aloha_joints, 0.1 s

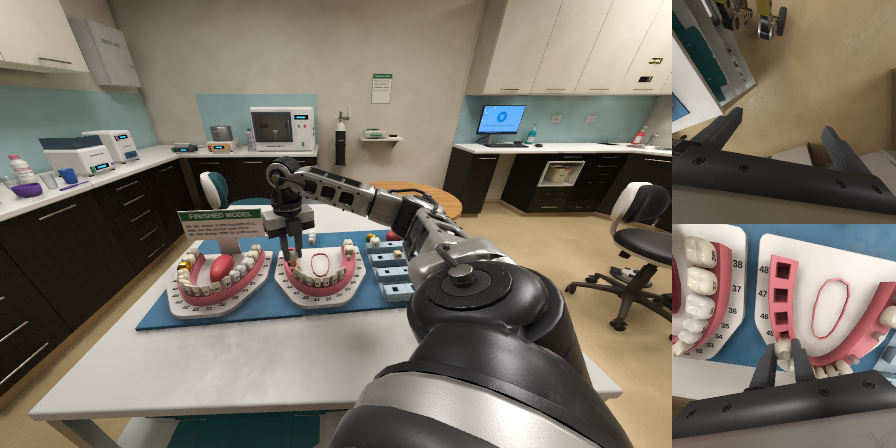R joints 59 69 -46 95 -100 105 49, 429 -416 952, 0 0 -100, -48 -88 0, 22. L joints -14 139 39 86 138 -105 26, 377 298 1241, 0 0 -100, 0 100 0, 110. Torso joints 386. Base. Head -58 28. Camera 88 -78 1287, 47 -75 -47, -85 -53 0
[-0.252, 2.433, 0.673, 1.496, 2.407, -1.825, 0.454, 1.00, 1.032, 1.202, -0.810, 1.650, -1.738, 1.834, 0.859, 0.20, 0.386, 0.000, 0.000, 0.000, -1.014, 0.488]

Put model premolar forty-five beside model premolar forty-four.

[-0.253, 2.433, 0.673, 1.496, 2.407, -1.824, 0.454, 1.00, 1.026, 1.204, -0.811, 1.651, -1.740, 1.825, 0.857, 0.00, 0.386, 0.000, 0.000, 0.000, -1.013, 0.488]
